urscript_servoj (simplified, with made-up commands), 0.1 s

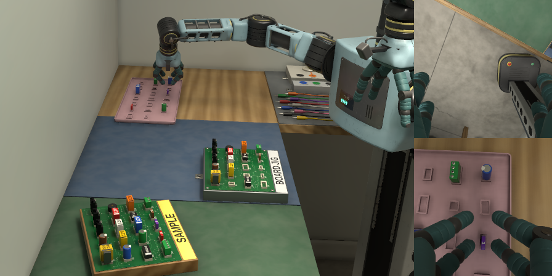R joints 110 84 -111 74 -117 97 12, 377 -686 62, -20 -45 -87, -91 41 0, 19, tips 19 -17 131, 19 17 131, -19 17 131, -19 -17 131. L joints 169 47 -146 73 -51 115 -80, 402 401 355, 0 0 -100, 0 -100 0, 112, tips 19 66 131, 19 -66 131, -19 -66 131, -19 66 131. Torso joints 634. Base. Camera 1200 1217 755, -42 -81 -40, -90 44 5
right: servoj([1.9250, 1.4631, -1.9300, 1.2974, -2.0380, 1.6960, 0.2155])
right: rq_move(213)
right: set_thumb([0.019, -0.017, 0.131])
right: set_index([0.019, 0.017, 0.131])
right: set_middle([-0.019, 0.017, 0.131])
right: set_ring([-0.019, -0.017, 0.131])
left: servoj([2.9438, 0.8195, -2.5503, 1.2754, -0.8885, 2.0043, -1.4030])
left: rq_move(0)
left: set_thumb([0.019, 0.066, 0.131])
left: set_index([0.019, -0.066, 0.131])
left: set_middle([-0.019, -0.066, 0.131])
left: set_ring([-0.019, 0.066, 0.131])
set_torso([0.634])
set_base([0.000, 0.000, 0.0000])

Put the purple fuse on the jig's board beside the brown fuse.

right: servoj([1.9195, 1.4572, -1.9326, 1.2889, -2.0326, 1.6950, 0.2273])
right: rq_move(216)
right: set_thumb([0.019, -0.016, 0.131])
right: set_index([0.019, 0.016, 0.130])
right: set_middle([-0.019, 0.015, 0.130])
right: set_ring([-0.019, -0.015, 0.131])
set_base([0.000, 0.000, 0.0002])
